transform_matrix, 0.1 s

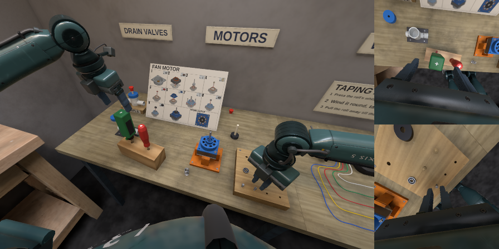R 363 -179 79, -1 0 -100, -74 -67 1, 18. L 461 311 261, 20 -6 -98, -28 -96 0, 85. Base. Head 10 41. Camera 112 14 516, 74 13 -66, 17 -99 0
right matrix: 0.667 -0.745 -0.005 0.363 -0.745 -0.667 -0.003 -0.179 -0.001 0.005 -1.000 0.079; gripper: 0.018
left matrix: 0.939 -0.279 0.203 0.461 -0.273 -0.960 -0.056 0.311 0.210 -0.003 -0.978 0.261; gripper: 0.085
base: 0.000 0.000 0.000
head: 0.170 0.719

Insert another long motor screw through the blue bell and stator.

right matrix: 0.672 -0.741 -0.005 0.363 -0.741 -0.672 -0.003 -0.180 -0.002 0.006 -1.000 0.075
